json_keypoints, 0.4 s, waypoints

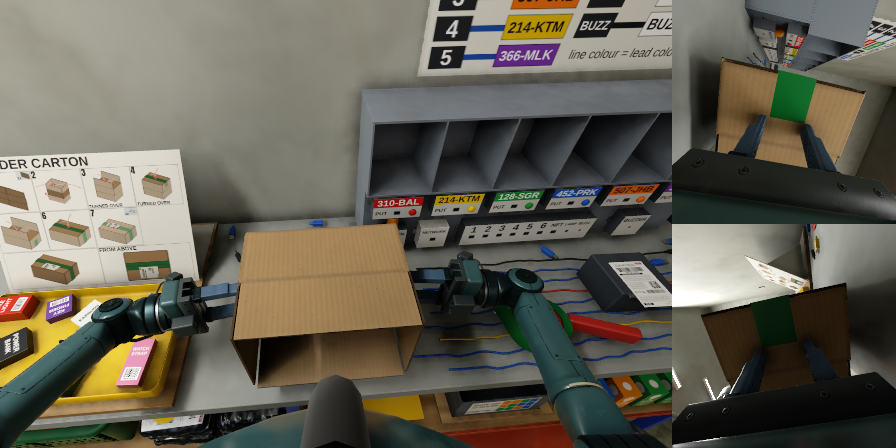R 469 -128 151, 4 100 0, 5 -1 -100, 52. L 444 164 151, 21 -98 1, -3 0 100, 50. Base. Head 0 44. Camera 111 0 656, 72 0 -70, 0 -100 0
{"right": {"points": [464.7, -247.7, 151.3, 467.4, -127.5, 186.7, 470.8, -127.9, 115.0]}, "left": {"points": [418.9, 281.7, 149.9, 443.2, 164.4, 185.6, 445.6, 164.4, 116.0]}, "base": [0.0, 0.0, 0.000], "head": [-0.001, 0.769]}

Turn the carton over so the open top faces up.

{"right": {"points": [458.9, -242.5, 149.2, 479.3, -121.4, 174.3, 454.3, -124.7, 106.9]}, "left": {"points": [413.8, 276.7, 147.2, 455.8, 161.9, 173.3, 431.0, 159.2, 108.2]}, "base": [0.0, -0.1, 0.000]}
